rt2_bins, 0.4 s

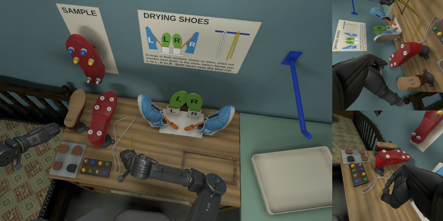R 373 51 998, -14 19 -97, 82 57 -1, 0, tips 15 31 91, 16 43 92, 6 38 54, -8 36 48, -18 35 43. L 444 386 1091, 58 27 -77, -43 90 0, 81, tips 12 10 103, 18 -89 104, 3 -90 105, -11 -90 102, -23 -87 86. Base. Camera 151 -151 1953, 47 4 -88, 9 -100 1

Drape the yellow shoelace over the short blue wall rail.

0 132 83 184 121 123 118 255 128 129 127 128 127 127 128 128 127 128 128 128 128 128 128 128 128 128 128 128 128 0 128 128 128 128 128 128 128 128 128 128 128 128 128 128 128 128 128 128
